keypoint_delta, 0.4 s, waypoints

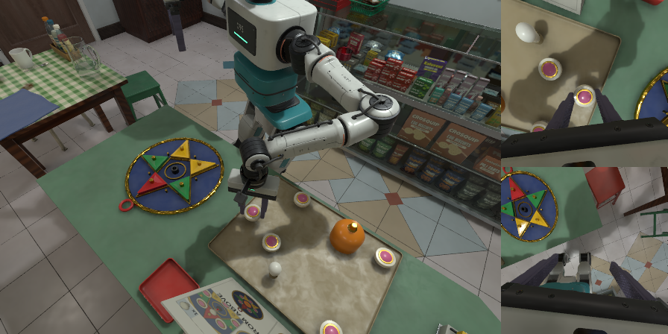R -261 410 947, 0 100 0, -34 0 94, 128. L 11 678 385, 0 100 0, -97 0 23, 51. Base. Camera 731, 0 77 64, 100 -1 0

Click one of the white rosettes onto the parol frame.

R500500500 L447451525510501498491501502 B500500500
